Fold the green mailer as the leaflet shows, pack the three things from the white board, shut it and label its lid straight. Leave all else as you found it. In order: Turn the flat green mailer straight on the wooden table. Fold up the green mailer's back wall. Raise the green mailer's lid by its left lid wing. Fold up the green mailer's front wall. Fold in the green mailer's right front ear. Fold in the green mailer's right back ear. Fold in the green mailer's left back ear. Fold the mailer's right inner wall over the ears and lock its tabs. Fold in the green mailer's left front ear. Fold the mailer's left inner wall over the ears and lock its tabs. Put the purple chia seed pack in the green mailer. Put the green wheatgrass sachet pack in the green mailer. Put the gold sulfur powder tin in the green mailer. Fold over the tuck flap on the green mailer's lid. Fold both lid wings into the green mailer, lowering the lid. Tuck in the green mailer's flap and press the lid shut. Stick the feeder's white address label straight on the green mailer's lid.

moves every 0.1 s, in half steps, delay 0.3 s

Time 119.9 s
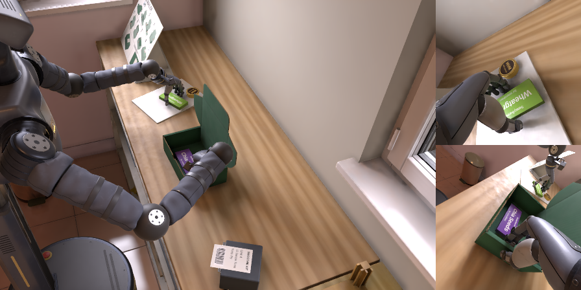C543 R495765492500600499455501589007t515534624i521555626m504556625r487554622l473553609e465716407 L461775615500600500437500422070t515496625i521410626m504411625r487410622l472408608e367737581

hold
Ri500496499
R500500500t500508498 L500498500
Rt501509498i500495499 L498498501
L498498501
Rt500508498
Rt500506498i500496499l500499500
Rt500505499i500497499
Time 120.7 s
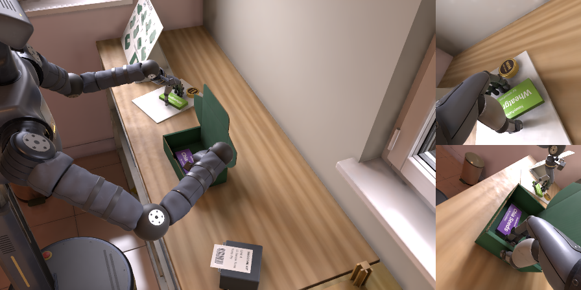C543 R495765492500600500455501589006t515534625i521555626m504556625r487554622l473553609e465716407 L461775615500600500437500422070t515496625i521410626m504411625r487410622l472408608e367737581

Rt500504499i500498499m500501500r501499500 Lt500496500i500504500m500505500r500505500l501505501
Rt500504499
Rt500504499 Lt500496500i500504500m500505500r500505500l500505500
Lt500496500i500504500m500505500r500505500l500504500
Rt500506498i499497499m500499500 Li500504500m500505500r500505500l500504500
Lt499496500i500505500m500505500r500505500l500505500
Lt499496500i500505500m500505500r500505500l500505500
Rt501507498i500496499 Lt500501500i500505500m500501500r500505500l500504500
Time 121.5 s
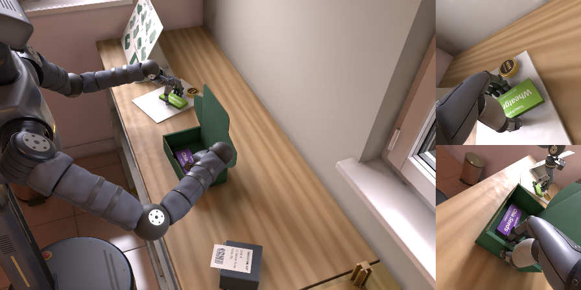C543 R495765492500600500455501589008t515534625i522556626m504557625r488554622l472553610e465716407 L461775615500600500437500422060t516492625i521415626m504417625r487416622l473415609e366737581

Rt501508498l501499499 Li500505500r500501500l500505500
Li500505500r500499500l500505500
Rr500498499 Lt500497500i500501500m500501500r500501500
Rt500507498 Lt500490499i500502499m501503499
Rl501500500 Lt500485499i500505499m501504499
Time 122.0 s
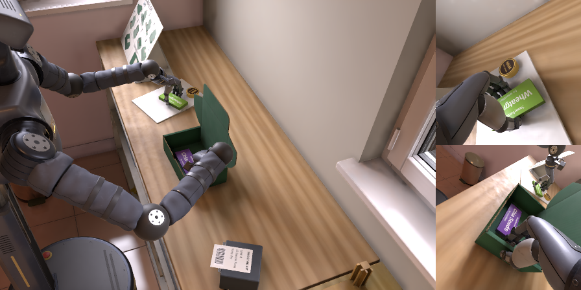C543 R495765492500600500455501589007t515534624i521555626m504556625r488554622l472553610e465716407 L461775615500600500437500422054t515491625i521422626m504421626r487423622l473422609e367737581

Li500506499r500502499
Rt500506499 L500498500t500486499i500509499m500506499r500503499l500501500
Ri500497499r500499499l499500500 L500494500
L500482500l500501500
Rt501506498 L500466500
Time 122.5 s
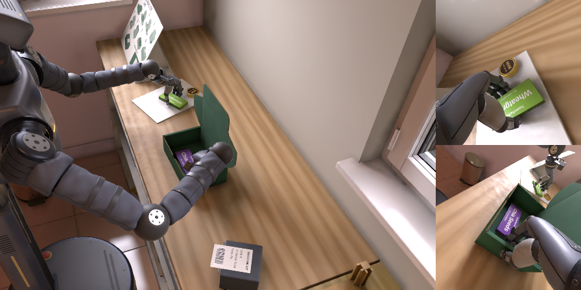C543 R495765492500600499455501589007t515534624i521555626m504556625r488554622l473553609e465716407 L461775615500600500437500422051t515489624i521423625m504422625r487422622l473426609e366737581

Rt500504499r500499500 L499456492500502500500
Ri499498499m500501500 L497456479501508502500
L496458453501512502500e493492510
L496456418500514500500
Rt501506498i500497499 L496458390500516500500
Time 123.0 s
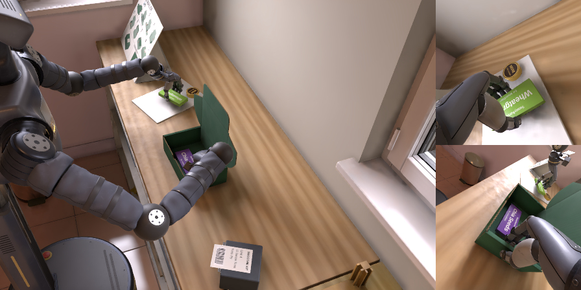C543 R495765492500600499455501589007t515534625i522556626m504556625r487554621l472554609e465716407 L461768615501600500437500423051t516489625i521424625m504423625r487423621l473427609e367736583

Rt501507498m500499500 L498460371500516500500
Rr500498499l500499500 L508464362498516501500
Rt501508498i500496499 L517472363498516501500
L526480374498516501500
L536490387501516502500
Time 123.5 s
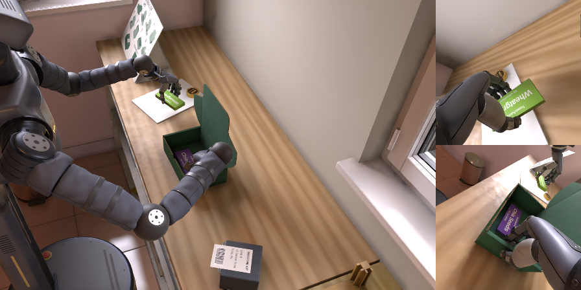C543 R495765492500600499455501589007t515534625i521556626m504557625r487554622l472554609e465716407 L460757591501600501427501432051t515489625i521423625m504424625r487424621l473427609e367737581

Rt501507498 L546496393500516500500e564504458
Rt501506498 L552500393498516501500e565500455
Ri500497499 L554500392498516501500
L553500395500516500500
L548502399500514500500e558488458
